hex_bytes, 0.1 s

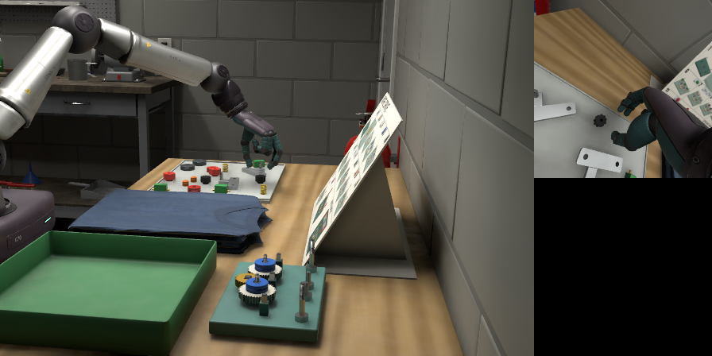R -11 344 1575, 0 100 0, 99 0 -15, 38, tips 15 21 125, 24 73 125, 6 73 125, -10 40 66, -22 39 59. Base. Camera 412, 0 24 97, 100 -2 0

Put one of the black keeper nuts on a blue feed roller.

8347F482D8008008009B0800800800800800800800800800800800800800800800800800800
